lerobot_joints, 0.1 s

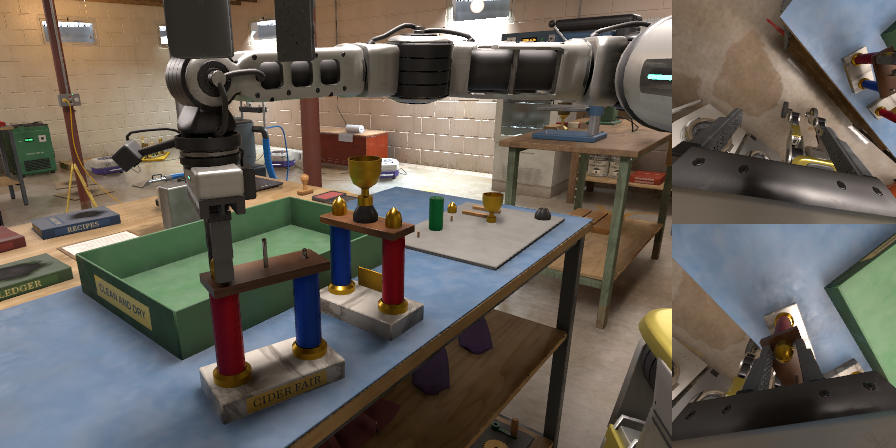R joints 93 -5 -94 42 -85 89 -167, 556 20 1032, 0 0 -100, 55 -83 0, 33. L joints 138 54 -108 95 -61 109 -139, 395 289 1262, 0 0 -100, 0 -100 0, 110. Torso joints 477. Base. Camera 316 516 1245, 19 -93 -30, -98 -19 -3
{"right_j1.pos": 92.8, "right_j2.pos": -4.8, "right_j3.pos": -94.5, "right_j4.pos": 42.3, "right_j5.pos": -84.7, "right_j6.pos": 88.6, "right_j7.pos": -166.7, "right_grip.pos": 30, "left_j1.pos": 138.0, "left_j2.pos": 54.3, "left_j3.pos": -108.1, "left_j4.pos": 94.9, "left_j5.pos": -60.7, "left_j6.pos": 109.1, "left_j7.pos": -138.8, "left_grip.pos": 100, "t1.pos": 477.2, "forward.pos": 0.0, "left.pos": 0.0, "turn_left.pos": 0.0}

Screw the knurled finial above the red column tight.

{"right_j1.pos": 92.8, "right_j2.pos": -4.8, "right_j3.pos": -94.5, "right_j4.pos": 42.3, "right_j5.pos": -84.7, "right_j6.pos": 88.6, "right_j7.pos": -166.6, "right_grip.pos": 17, "left_j1.pos": 138.0, "left_j2.pos": 54.3, "left_j3.pos": -108.1, "left_j4.pos": 94.9, "left_j5.pos": -60.7, "left_j6.pos": 109.1, "left_j7.pos": -138.8, "left_grip.pos": 100, "t1.pos": 477.2, "forward.pos": 0.0, "left.pos": 0.1, "turn_left.pos": 0.0}
